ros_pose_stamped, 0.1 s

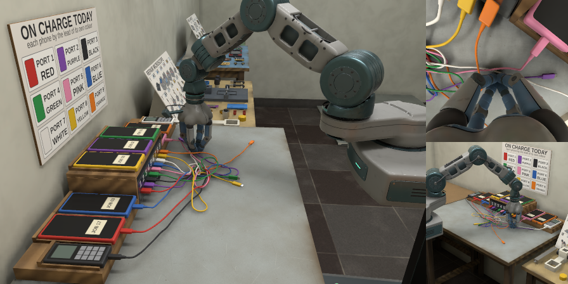R 612 -171 21, 0 0 -100, -22 -98 0, 1, tips 0 -10 160, 10 0 160, 0 10 160, -10 0 161. Base. Camera 433 862 530, 11 -90 -42, -99 -12 0
pose: {position: {x: 0.6117, y: -0.1709, z: 0.0207}, orientation: {x: 0.994, y: -0.109, z: 0.000, w: 0.000}}
gripper: {position: 0.0009}
thumb: {thumb_x: 0.0000, thumb_y: -0.0096, thumb_z: 0.1599}
index: {index_x: 0.0102, index_y: 0.0000, index_z: 0.1604}
middle: {middle_x: 0.0000, middle_y: 0.0102, middle_z: 0.1603}
ring: {ring_x: -0.0103, ring_y: 0.0000, ring_z: 0.1605}
base: {forward: 0.0000, left: 0.0000, turn_left: 0.000}

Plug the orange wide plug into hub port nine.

pose: {position: {x: 0.6012, y: -0.1751, z: 0.0196}, orientation: {x: 0.995, y: -0.096, z: 0.000, w: 0.000}}
gripper: {position: 0.0000}
thumb: {thumb_x: 0.0000, thumb_y: 0.0088, thumb_z: 0.1493}
index: {index_x: -0.0154, index_y: 0.0000, index_z: 0.1447}
middle: {middle_x: 0.0000, middle_y: -0.0151, middle_z: 0.1447}
ring: {ring_x: 0.0164, ring_y: 0.0000, ring_z: 0.1448}
